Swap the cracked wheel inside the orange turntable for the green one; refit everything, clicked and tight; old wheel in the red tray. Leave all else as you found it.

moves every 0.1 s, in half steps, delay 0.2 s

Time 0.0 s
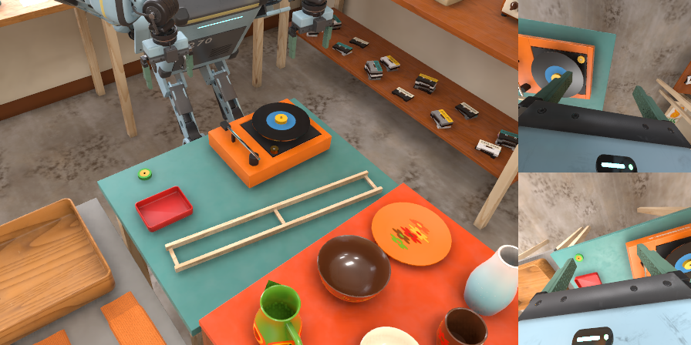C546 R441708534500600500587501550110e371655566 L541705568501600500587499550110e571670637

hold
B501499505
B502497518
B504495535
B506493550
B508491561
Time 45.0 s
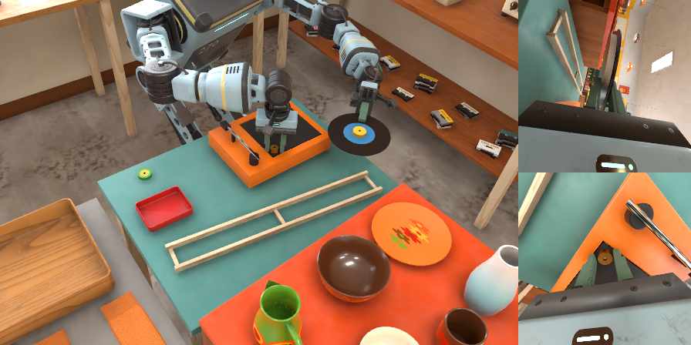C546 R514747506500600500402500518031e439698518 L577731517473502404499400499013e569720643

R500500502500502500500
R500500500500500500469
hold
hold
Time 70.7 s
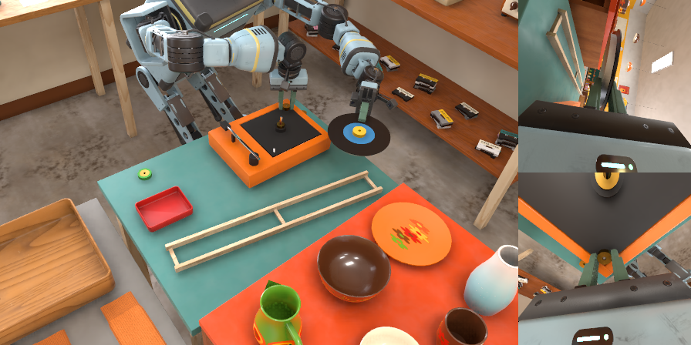C546 R525747555500600500401500486024e454681528 L577731517473502404499400499013e569720643

R502498500500390500500
R502498500500390500500
R502498500500390500500e504512498
R502498502500388498500
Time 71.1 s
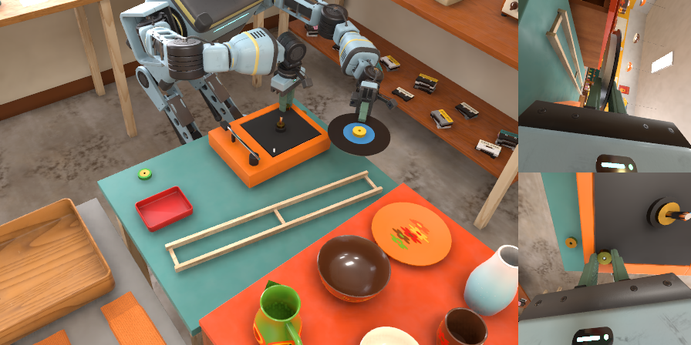C546 R525747555500600500444500417024e454685527 L577731517473502404499400499013e569720643

R502498502500390498500
R502498502500388498500
R502498502500388498500e502512498
R502498504500388498500
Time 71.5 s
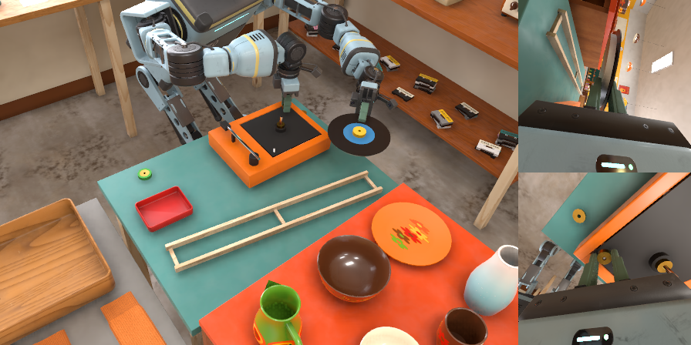C546 R525747555499600500524500403024e454689526 L577731517473502404499400499013e569720643

R502498504500388498500
R502498504500388498500e502510498
R502498504500390498500
R502498504500388498500
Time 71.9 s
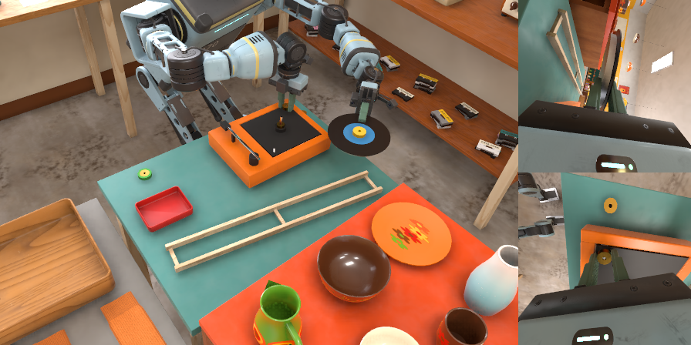C546 R525747554500600500593500462024e455692525 L577731517473502404499400498013e569720643

R500498504502388500500
R500498504502390500500e500510498
R500498504500390498500
R500498504500388500500
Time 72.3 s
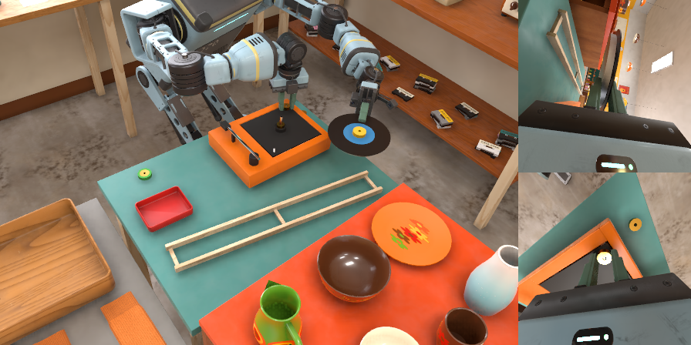C546 R525747554500600500594500534024e455695524 L577731517473502404499400499013e569720643

R498498504500388500500e502508500
R498498504502390500500
R498498504500398500510
R498498502500436500507
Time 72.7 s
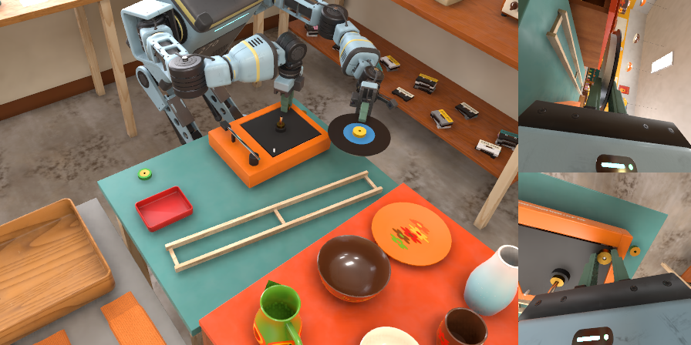C546 R525747555500600500527500596024e455698524 L577731517473502404499400499013e569720643

hold
R500500500
R500500500500508500500
R500500502500546500500e500490498
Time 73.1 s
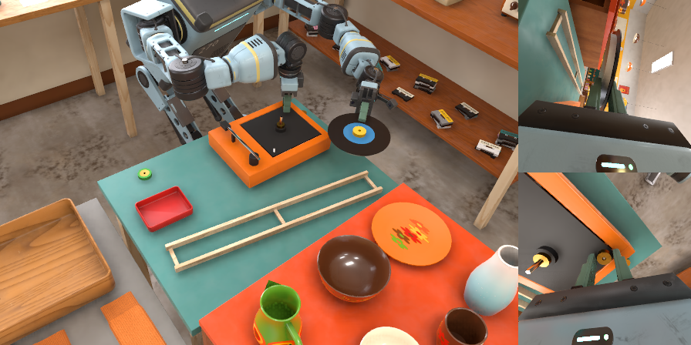C546 R525747555500600500499500600031e455698524 L577731517473502404499400499013e569720643

R500500502500588500500
R500500500500608500500
R500500500502610500500e496490500
R500500500502610500500
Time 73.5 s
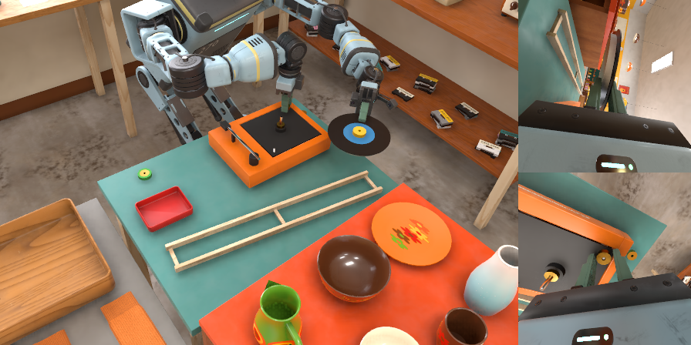C546 R525747555500600500542500591031e455697524 L577731517473502404499400499013e569720643

R498498500500610500500
R498500500500610500500e498486502
R500500500500610500500
R500498502500610500500
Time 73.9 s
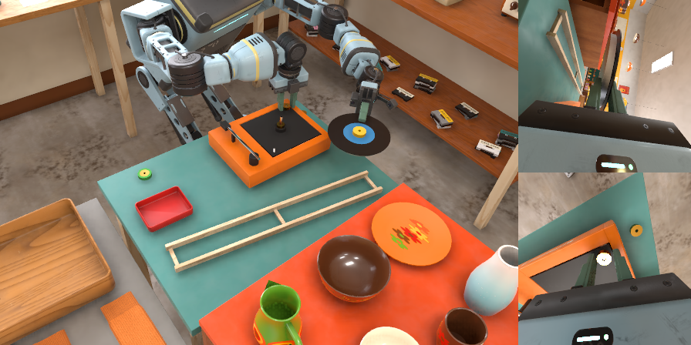C546 R525747555500600500598500519031e455694524 L577731517473502404499400499013e569720643

R500498502500610500500e498486502
R500500500500612500500
R500500500500610500500
R498500500502610500500e500486504
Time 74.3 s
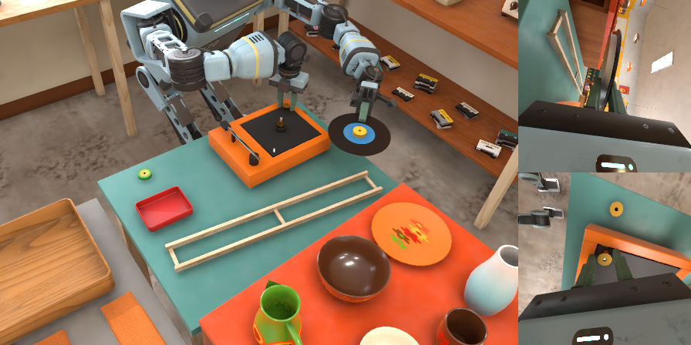C546 R525747555500600500586500449031e455692525 L577731517473502404499400499013e569720643

R498498500502612500500
R500500500500612500500
R500500500500610500500e501482506
R500500500500610500500
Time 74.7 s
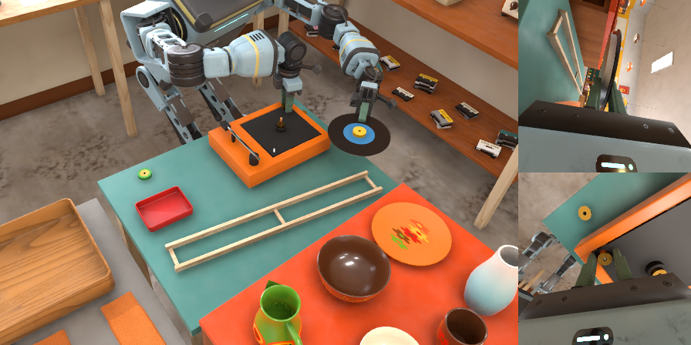C546 R525747555500600500519500402031e454689525 L577731517473502404499400499013e569720643

R500498500500612500500
R498500502500612500500
R498500502500610500500e501478508
R500500500500610500500
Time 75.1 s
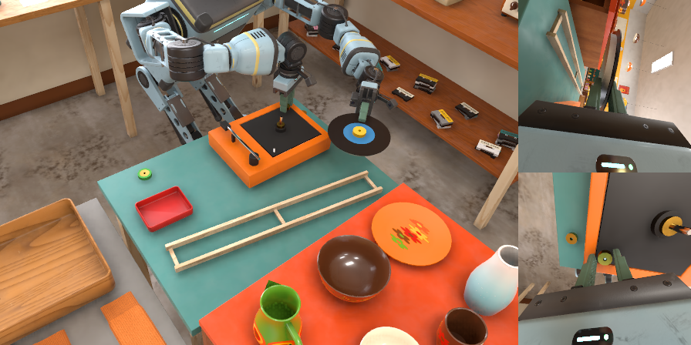C546 R525747555500600500440500420031e454686526 L577731517473502404499400499013e569720643

R500498500500610500500
R500500500500610500500
R500500500500610500500e501478510
R500500502502610500500
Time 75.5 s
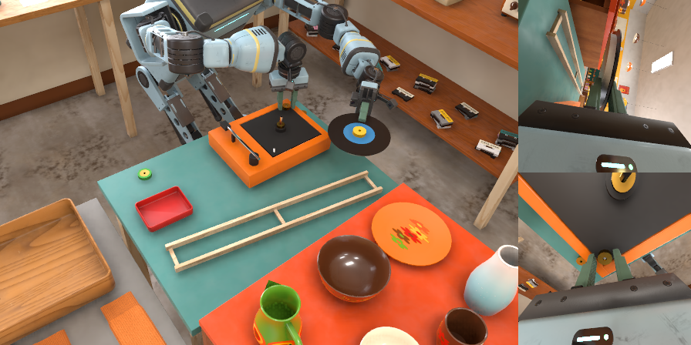C546 R525747555500600500400500501031e454681528 L577731517473502404499400499013e569720643

R500498500500604500500
R498498500500564500500
hold
hold
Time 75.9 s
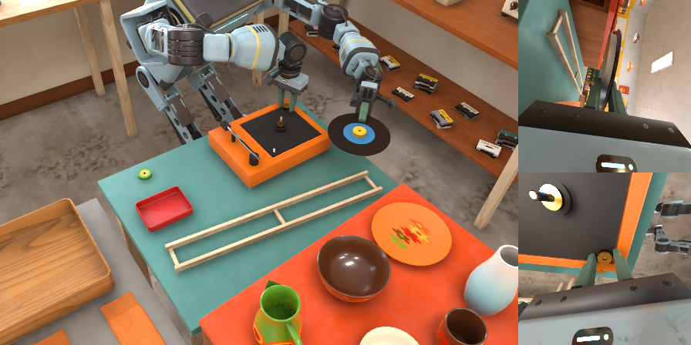C546 R525747555500600500424500565031e454677530 L577731517473502404499400499013e569720643

R500500502500500500469
hold
R500500500
hold
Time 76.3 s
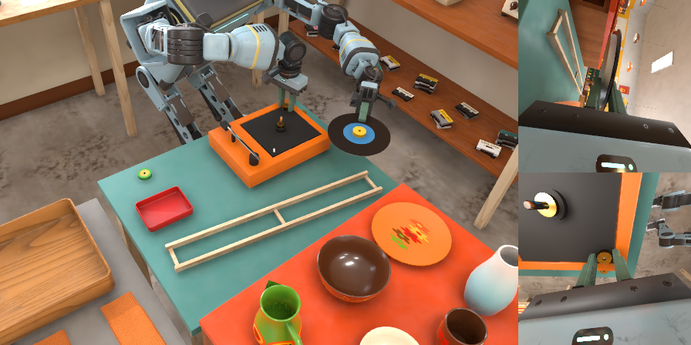C546 R525747555500600500425500566024e454677530 L577731517473502404499400499013e569720643

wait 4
R500500500500454500500
R500500500500408500500e501514494
R500500500500390500500
R500500500500388500500
